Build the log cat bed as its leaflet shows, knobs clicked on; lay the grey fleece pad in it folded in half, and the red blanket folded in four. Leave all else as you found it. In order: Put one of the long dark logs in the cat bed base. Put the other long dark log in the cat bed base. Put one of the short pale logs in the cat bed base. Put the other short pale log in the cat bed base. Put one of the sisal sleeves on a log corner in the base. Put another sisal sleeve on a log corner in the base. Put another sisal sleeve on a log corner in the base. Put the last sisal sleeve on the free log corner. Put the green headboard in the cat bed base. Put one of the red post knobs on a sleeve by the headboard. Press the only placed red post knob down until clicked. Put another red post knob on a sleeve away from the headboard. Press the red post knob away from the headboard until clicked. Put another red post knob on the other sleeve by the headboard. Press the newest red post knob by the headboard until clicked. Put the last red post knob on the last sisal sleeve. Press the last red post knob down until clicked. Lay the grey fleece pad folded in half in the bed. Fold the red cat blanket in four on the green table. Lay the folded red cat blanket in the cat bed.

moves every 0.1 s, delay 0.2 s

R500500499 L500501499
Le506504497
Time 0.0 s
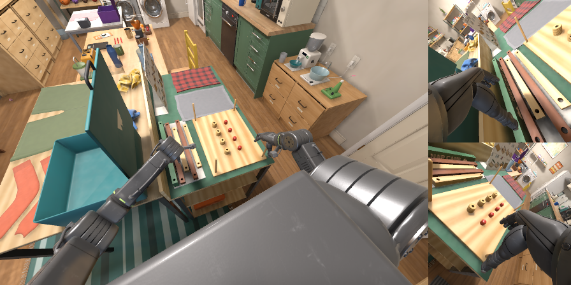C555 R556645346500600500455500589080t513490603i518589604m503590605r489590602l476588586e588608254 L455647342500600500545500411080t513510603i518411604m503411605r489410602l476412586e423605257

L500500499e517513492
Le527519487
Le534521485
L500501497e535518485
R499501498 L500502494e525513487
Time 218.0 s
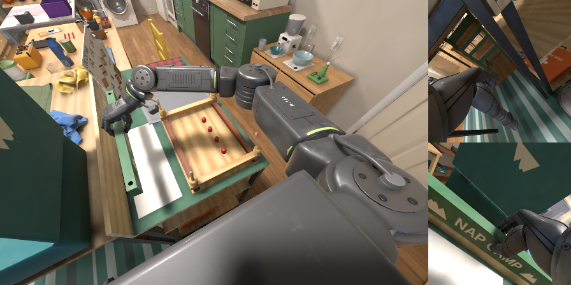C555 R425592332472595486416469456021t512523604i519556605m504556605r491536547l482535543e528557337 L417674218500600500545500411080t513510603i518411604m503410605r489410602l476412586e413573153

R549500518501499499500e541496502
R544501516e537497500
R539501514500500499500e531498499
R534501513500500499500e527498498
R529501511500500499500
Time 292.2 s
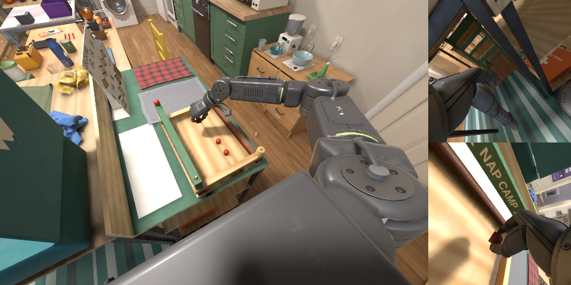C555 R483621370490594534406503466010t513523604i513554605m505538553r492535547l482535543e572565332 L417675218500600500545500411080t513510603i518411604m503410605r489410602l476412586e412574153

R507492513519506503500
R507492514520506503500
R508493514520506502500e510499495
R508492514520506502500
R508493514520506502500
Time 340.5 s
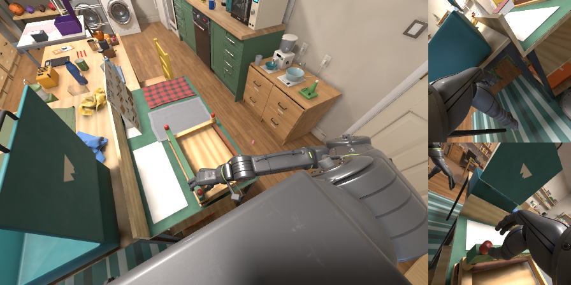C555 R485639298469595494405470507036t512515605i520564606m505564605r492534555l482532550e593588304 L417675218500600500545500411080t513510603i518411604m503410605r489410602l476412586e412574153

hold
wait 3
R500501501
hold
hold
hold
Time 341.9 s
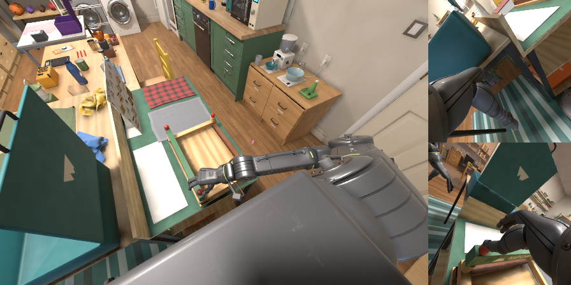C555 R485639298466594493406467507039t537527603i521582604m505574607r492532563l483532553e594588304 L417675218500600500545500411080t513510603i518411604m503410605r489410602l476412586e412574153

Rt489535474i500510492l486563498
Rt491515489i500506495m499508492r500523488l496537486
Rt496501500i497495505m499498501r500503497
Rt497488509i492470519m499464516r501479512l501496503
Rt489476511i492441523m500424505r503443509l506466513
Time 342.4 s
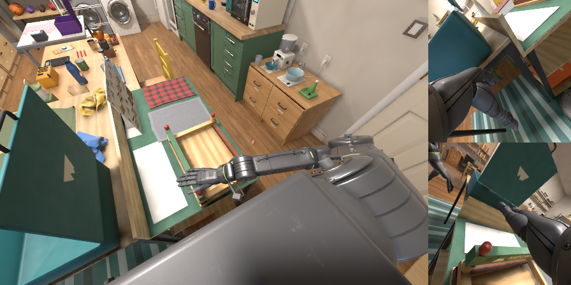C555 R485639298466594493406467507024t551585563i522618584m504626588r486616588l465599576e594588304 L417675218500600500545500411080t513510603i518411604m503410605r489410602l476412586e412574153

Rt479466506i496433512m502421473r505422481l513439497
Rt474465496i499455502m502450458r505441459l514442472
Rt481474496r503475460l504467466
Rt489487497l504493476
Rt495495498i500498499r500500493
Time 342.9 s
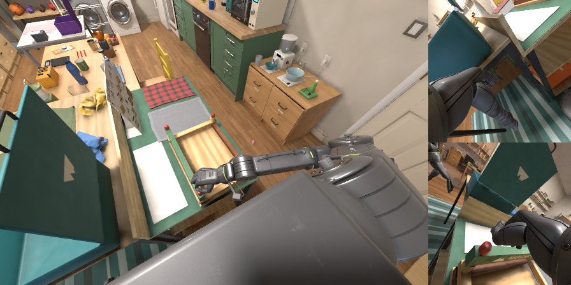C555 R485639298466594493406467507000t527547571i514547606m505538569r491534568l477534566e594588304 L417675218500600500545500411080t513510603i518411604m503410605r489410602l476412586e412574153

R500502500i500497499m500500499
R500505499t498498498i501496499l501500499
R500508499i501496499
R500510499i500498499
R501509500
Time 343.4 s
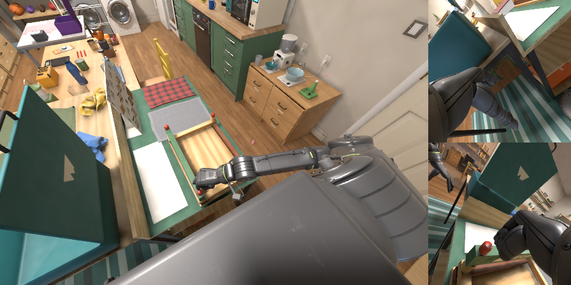C555 R485640298466594493406467507000t519538568i514542605m505537563r492534555l481533551e593588304 L417675218500600500545500411080t513510603i518411604m503410605r489410602l476412586e412574153

R501507500
hold
hold
hold
hold
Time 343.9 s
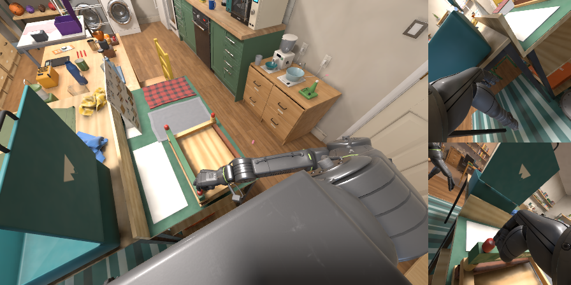C555 R485643298466594493406467507000t518537568i514540604m505537563r492534555l481533550e593589303 L417675218500600500545500411080t513510603i518411604m503410605r489410602l476412586e412574153

R500504500
R500507500
R500509500
R500509500
R501510500
R501511500
Ri501497499
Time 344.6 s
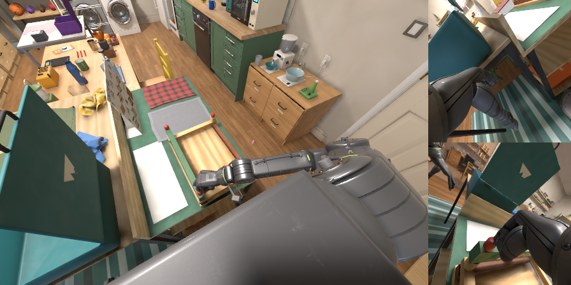C555 R485644298466594493406466507000t518537568i514542605m505537563r492534555l481533550e593590303 L417675218500600500545500411080t513510603i518411604m503410605r489410602l476412586e412574153

Ri501495499
hold
Ri501495498
hold
hold
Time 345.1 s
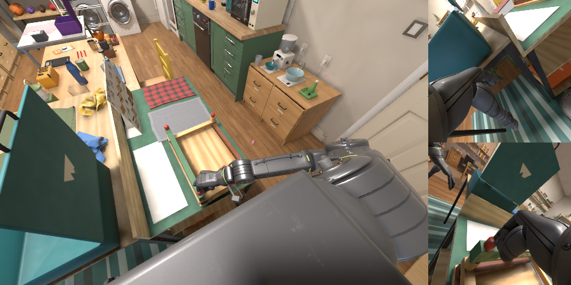C555 R485645298465594493406466507000t518537568i514544606m505537563r492534555l481533550e592590303 L417675218500600500545500411080t513510603i518411604m503410605r489410602l476412586e412574153

R501504500i501494498
R501506500500500497500
R500505499501500494500i501493498
R500503499502500491500
R500501499503500488500i501493497
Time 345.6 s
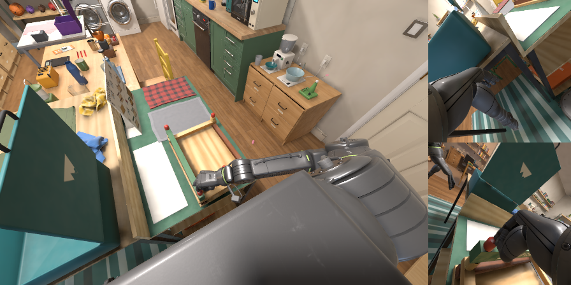C555 R485645298467594493406467507000t518537568i514543605m505537563r492534555l481533550e592590303 L417675218500600500545500411080t513510603i518411604m503410605r489410602l476412586e412574153

R500499499503500487500
R500497499503500486500i501493497
R500496499503500486500i501492497
R500495499503500487500i501492497
R499495499503500489500i500496499
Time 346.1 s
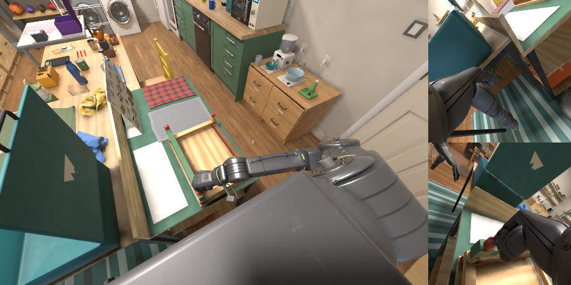C555 R485644298483599497402484506000t518537568i515540604m505537563r492534555l481533550e589592304 L417675218500600500545500411080t513510603i518411604m503410605r489410602l476412586e413574153

R499497499502500492500i500502501
R499498499501500495500
Ri500502501
R500500500500500499500i499504501
R501501500
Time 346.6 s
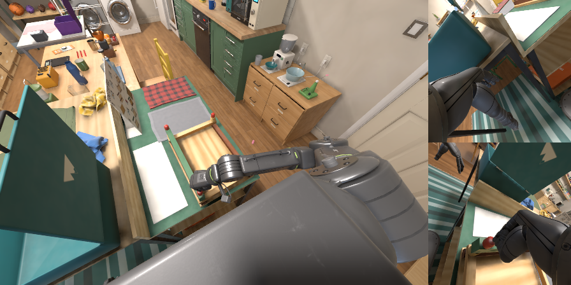C555 R485642298497600500400497506000t518537568i515537603m505537563r492534555l481533550e584595307 L417675218500600500545500411080t513510603i518411604m503410605r489410602l476412586e412574153

Ri500501500
Ri500501501
hold
Rt500501501i499504501
Rt499499515i499515504m500501510
Rt497484532i500532504m499510527
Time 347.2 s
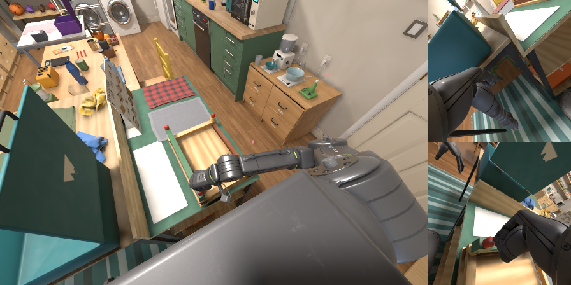C555 R485642298497600500400497506000t518537568i515539604m505537563r492534555l481533550e583595307 L417675218500600500545500411080t513510603i518411604m503410605r489410602l476412586e412574153

Rt496464534i503537501m499535539
Rt496456521i504530498m500546531l501500500
Rt498469506i505521496m501539515
Rt499483498m501524502
Ri502506498
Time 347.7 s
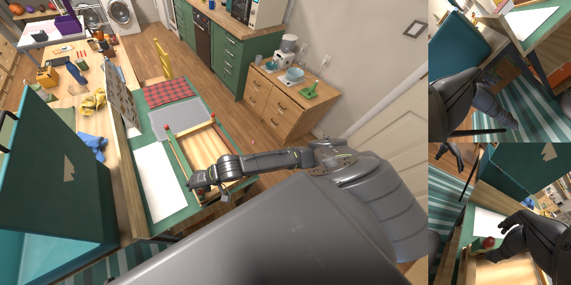C555 R485642298497600500400497506064t513500606i517580607m504574605r492534555l482533550e583595307 L417675218500600500545500411080t513510603i518411604m503410605r489410602l476412586e412574153

hold
Rt500503501i501498501m500498500
R500503500t500509501i500493500m500491500
R500504500t500511501i500489500m500488500
R500505500501500500500t500512500i500490500m500488500
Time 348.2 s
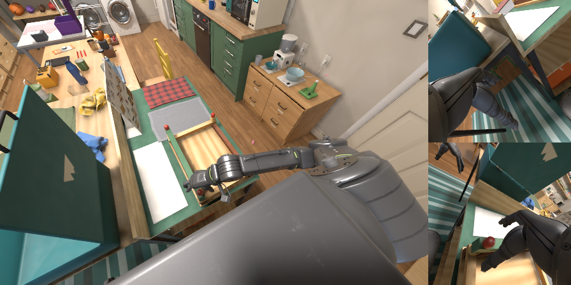C555 R485642298497600500400497506080t513492604i520586605m505588605r492534555l482533550e583595307 L417675218500600500545500411080t513510603i518411604m503410605r489410602l476412586e412574153

R500506500t500510500i500490500m500488500
R500506499t500511500i500489500m500488500
R500506500t500507500i500490500m500489500
Ri500496500m500495500
Rt500503500i500497500m501497500
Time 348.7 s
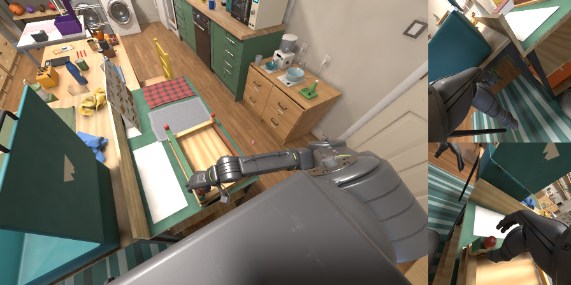C555 R485644298497600500400497506046t513509605i520568606m505568605r492534555l482533550e583596307 L417675218500600500545500411080t513510603i518411604m503410605r489410602l476412586e412574153

Rt500503500
Rt499500500
Rt500504499i500497499m500497499l500500499
Rt500502500i500500499m499500500
R501502499t500502500
R501504499i500501500m500501500
R501506499
R501507500l500500501
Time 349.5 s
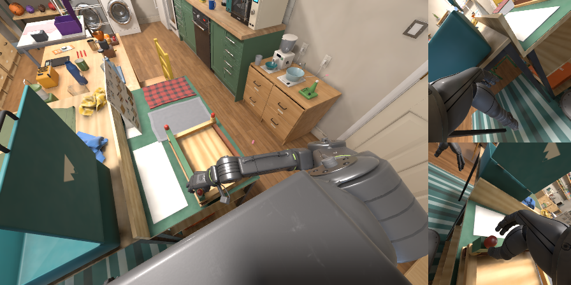C555 R485644298497600501400497506035t513515605i520563605m505563605r492534555l482533550e583596306 L417675218500600500545500411080t513510603i518411604m503410605r489410602l476412586e412574153

R501508500500500501500
R501508500
R501508500
R501508500
R500507500
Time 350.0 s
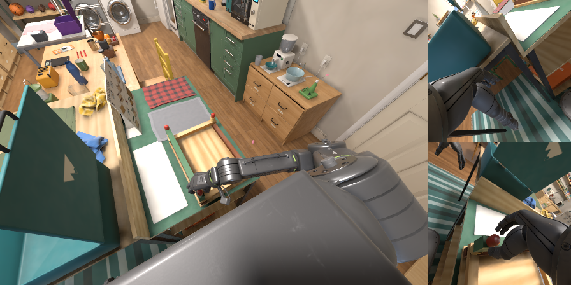C555 R485647298496600501400496506035t513515605i520563605m505563605r492534555l482533550e583597305 L417675218500600500545500411080t513510603i518411604m503410605r489410602l476412586e412574153

hold
hold
hold
Rt500503500i500499500m500498500
Rt500505500i500496500m500496500
Rt500505500
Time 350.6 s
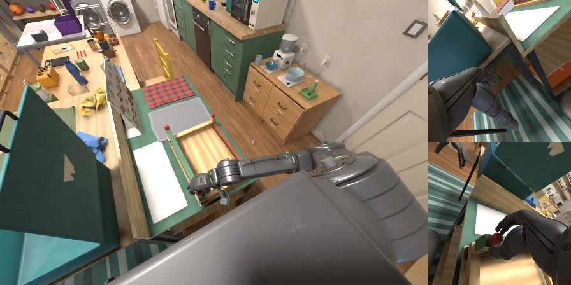C555 R485649298496600501400496506035t513515605i520563605m505563605r492534555l482533550e583597305 L417675218500600500545500411080t513510603i518411604m503410605r489410602l476412586e412574153

Rt500505500i500496501m500496501
Rt500505500i500496501m500496501
Rt500505500i500496500m500495500
Rt500502500i500493500m500494500
Rt500499500i500494500m500494500
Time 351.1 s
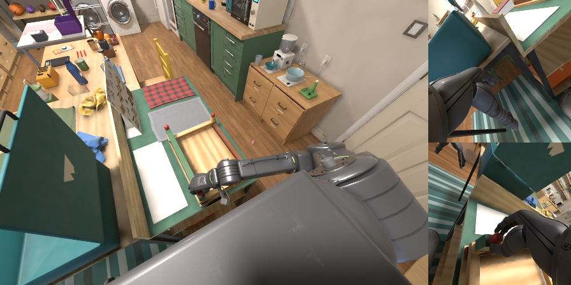C555 R485649298496600501400496506022t513522605i520557606m505557606r492534555l482533550e583597305 L417675218500600500545500411080t513510603i518411604m503410605r489410602l476412586e412574153

Ri500498500m500494500
Rt500507499i500497499m500498499l501500499
Rt501513497i499496498m500497498r500501498l501500498
Rt501516496i499494498m500496497r500500497
Rt501512497i499495499m500496498l501500498
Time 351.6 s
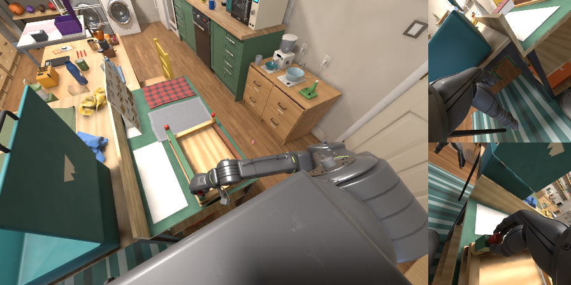C555 R485649298496600501400496506018t513522605i520553606m505552606r492534555l482533550e583597305 L417675218500600500545500411080t513510603i518411604m503410605r489410602l476412586e413574153

Rt501510497i499495498r500500498l501500498
Ri499494498r500500498
Rr500500498l500500498
hold
Rr500500498l500500498
hold
Rt502511497r500500498l500501498
hold
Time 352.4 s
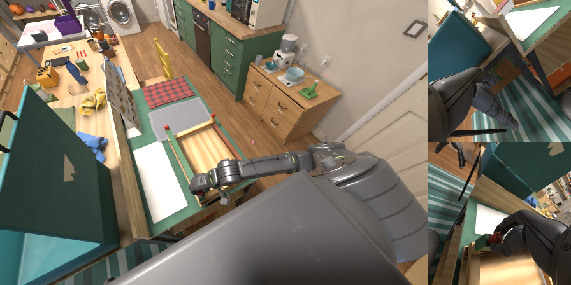C555 R485649298496600501400496506016t512524604i520553605m506553605r492533550l482533545e583597305 L417675218500600500545500411080t513510603i518411604m503410605r489410602l476412586e412574153

hold
Rm499495498r500501499l500501499
R501500499t502512497
hold
R501499500r499501499l500501499
Ri499493498
Rt502513496r500501499
R500499499t502514496i499492498m500494497r500501500
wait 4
R501501499
hold
hold
hold
Rt501508498i499495499m500497499
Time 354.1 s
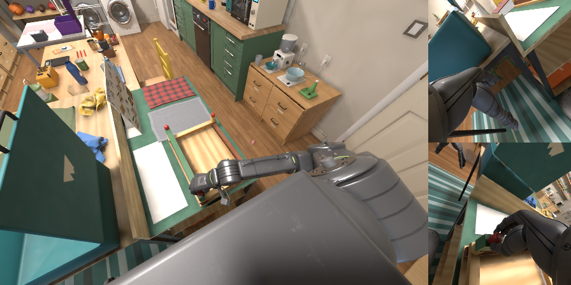C555 R485649298496600501400496506016t513524604i520553606m505552605r492536547l482535542e583597305 L417675218500600500545500411080t513510603i518411604m503410605r489410602l476412586e412574153

Rt500501500i500499500m500499500
Rt500499500i500501500m500501500
Rt500499500i500501500m500501500
Rt500498500i500502500m500502500
Rt500498500i500503500m500503500
Rt500493499i500507499m500508499r500500501l500499502
R500501500t500493500i500508500m500509500r500497503
Ri500506500r500498505l501498505
Ri500503500r500499503l500499503
Rr500500502
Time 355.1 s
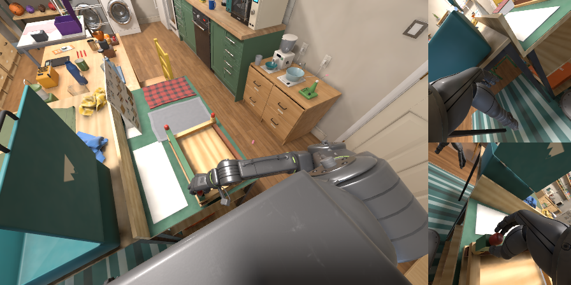C555 R485649297496600501400496506031t512517604i520561606m505561605r492535548l481534544e583597305 L417675218500600500545500411080t513510603i518411604m503410605r489410602l476412586e412574153

Rr500500502l500500501
hold
Rr500500502l501500501
Rr500500502l500500501
Rl500500501
R501499500l500500501
R501494500r500500501l500500501
R501489500
R501485501
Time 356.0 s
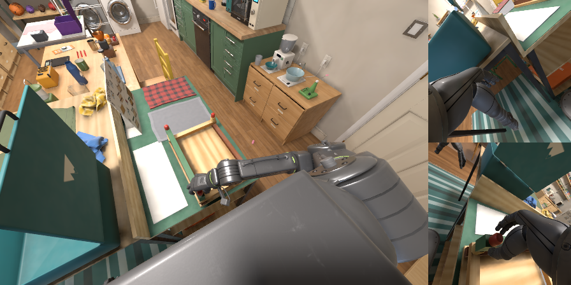C555 R485649298496600501400496506037t512514605i520564606m505564606r492533555l482533549e583597305 L417675218500600500545500411080t513510603i518411604m503410605r489410602l476412586e412574153

R502484503l501500501
R505485507500501500500
R510489514500502500500
R516495523
R522501533500503500500
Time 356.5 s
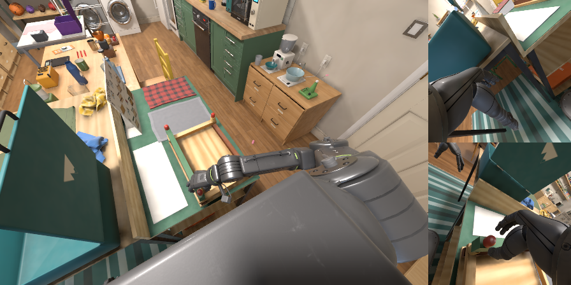C555 R485643299496600501400496507037t512514605i520564606m505564606r492533556l482533550e584595307 L417675218500600500545500411080t513510603i518411604m503410605r489410602l476412586e412574153

R527504542499504500500
R531509547500505500500
R532518549500505500500
R531529546500505500500
R529538543500504500500
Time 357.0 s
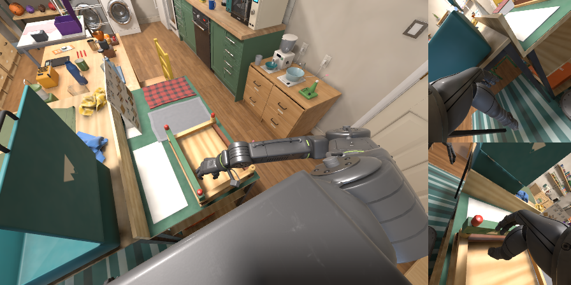C555 R495642312496600500401496511037t512514605i520564606m505564606r492533556l482533550e592584309 L417675218500600500545500411080t513510603i518411604m503410605r489410602l476412586e412574153

R527543539500504500500
R525545536500504500500
R522542532501503500500
R519537527501503500500
R515531521
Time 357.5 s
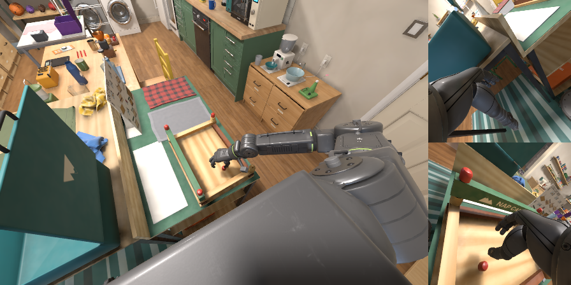C555 R507657330496600500402496517037t512514605i520564606m505564606r492533556l482533550e594580309 L417675218500600500545500411080t513510603i518411604m503410605r489410602l476412586e412574153

R510527514
R506524508
R503523503
R502522502
R501519501
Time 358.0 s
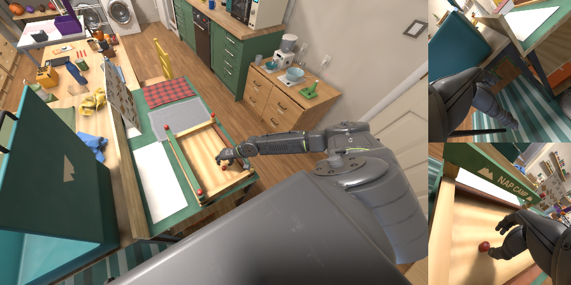C555 R513670338496600500402496520037t512514605i520564606m505564606r492533556l482533550e590583311 L417675218500600500545500411080t513510603i518411604m503410605r489410602l476412586e412574153

R501515500
hold
R501505500
hold
hold
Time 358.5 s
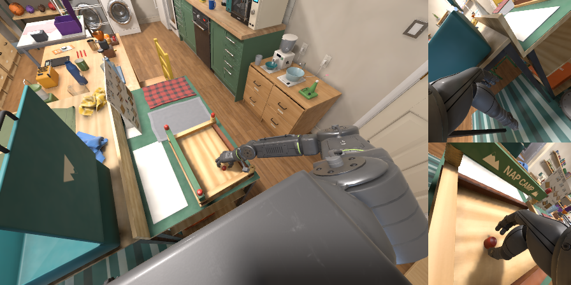C555 R513677339496600500402496520037t512514605i520564606m505564606r492533556l482533550e587587311 L417675218500600500545500411080t513510603i518411604m503410605r489410602l476412586e412574153

R500501500500501500500
hold
hold
hold
hold
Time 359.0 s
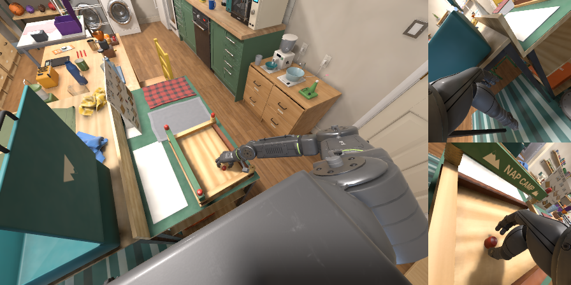C555 R513677339496600500402496521037t512514605i520564606m505564606r492533556l482533550e587587311 L417675218500600500545500411080t513510603i518411604m503410605r489410602l476412586e412574153

R501503500
R501505501
R501506501
R501507501
R501507500500499500500
R500508500
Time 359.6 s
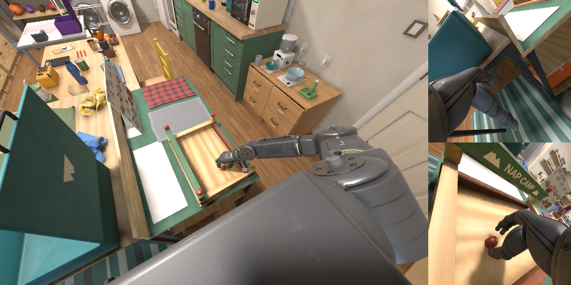C555 R513678339496600500402496521037t512514605i520564606m505564606r492533556l482533550e587588311 L417675218500600500545500411080t513510603i518411604m503410605r489410602l476412586e412574153

R500507500
R501507501
R501507501
R501507501
R501506501
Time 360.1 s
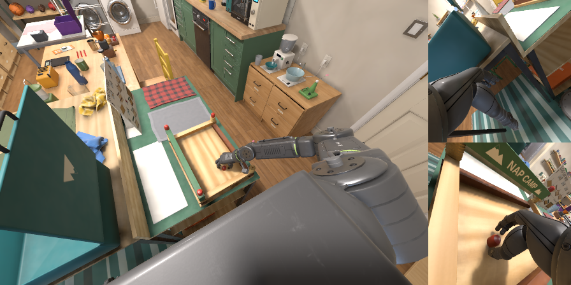C555 R513681339496600500402496520037t512514605i520564606m505564606r492533556l482533550e586589311 L417675218500600500545500411080t513510603i518411604m503410605r489410602l476412586e412574153

hold
hold
hold
Rt501503500i500498500m500498500
Rt501506500i500494500m500494500
